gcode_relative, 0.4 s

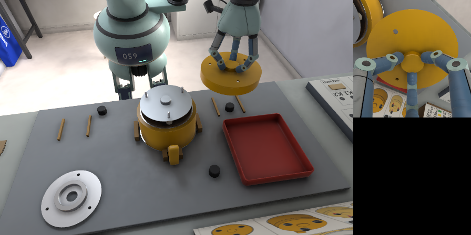R 431 260 188, 0 0 -100, -7 100 0, 32, tips 0 -24 146, 21 12 146, -20 12 146. Base. Camera 881 52 518, -66 9 -74, 16 99 -2

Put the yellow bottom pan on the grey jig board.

G91 G1 X-18.9 Y88.7 Z-34.6 A0.0 B0.0 C0.0 S17.0
M100 (index) 1.1 -0.3 -0.5
